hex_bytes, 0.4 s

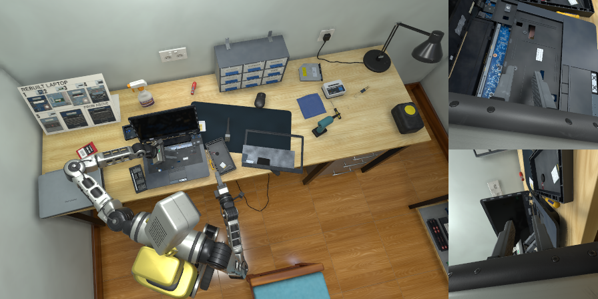R -27 1423 400, -32 13 94, 6 99 -12, 29. L -267 1466 530, 69 71 15, 22 0 -98, 30. Base. Camera 1511, 1 93 36, 100 -1 0

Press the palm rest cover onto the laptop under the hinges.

B566E87864F19D27C69877C96C483D800800800BA2800800800
